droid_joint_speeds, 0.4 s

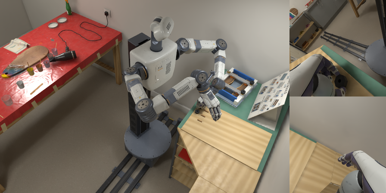R joints 102 30 -75 104 -110 97 -110, 551 -73 1222, 0 0 -100, 100 0 0, 96, tips 15 -12 123, 21 106 124, 4 106 125, -13 107 122, -28 104 102. L joints 54 67 -82 119 99 -53 -61, 357 190 873, 0 0 -100, 18 98 0, 15, tips 15 -25 124, 16 -67 125, 7 -43 71, -10 -40 63, -21 -39 57. Torso joints 742. Base. Camera 934 -936 2296, -49 46 -74, 68 73 1

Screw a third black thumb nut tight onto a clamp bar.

[0.00, 0.00, 0.00, 0.00, 0.00, 0.00, 0.00, 0.00, 0.000, 0.000, 0.000, 0.000, 0.000, 0.000, 0.000, 0.000, 0.000, 0.000, 0.000, 0.000, 0.000, 0.000, 0.000, 0.10, 0.51, 0.20, 0.32, 0.16, 0.05, 0.35, 1.00, 0.000, -0.006, 0.000, -0.001, 0.004, 0.000, 0.000, 0.000, -0.013, 0.000, 0.000, -0.007, -0.001, 0.000, -0.004, 0.000, 0.000, 0.000, 0.000]
